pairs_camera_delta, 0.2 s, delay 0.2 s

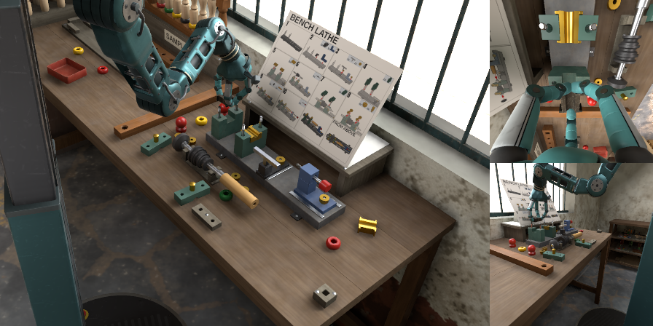R -38 -181 1689, -7 77 64, -98 7 -20, 28, tips 0 -7 149, 6 4 150, -46 27 152. Base. Camera 1093, 7 -77 -64

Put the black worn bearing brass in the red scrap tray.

position x=-71 y=-48 z=-48 rotation rx=+0.6 ry=-8.1 rz=-6.8 grip=-16 thumb thumb_x=+0 thumb_y=+18 thumb_z=-12 index index_x=-26 index_y=-15 index_z=-22 middle middle_x=+37 middle_y=-22 middle_z=-12 | base forward=+0 left=+0 turn_left=+0.0
